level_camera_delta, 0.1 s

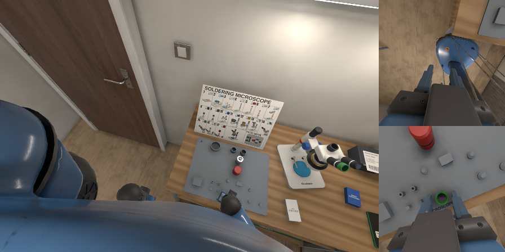R 193 916 139, 17 94 29, 86 0 -51, 47. L -181 794 101, 1 100 5, 95 0 -30, 42. Base. Camera 942, 0 86 52, 100 0 0

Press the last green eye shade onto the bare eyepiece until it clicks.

R500500500500500500475 L500500500500500500500 B500500500
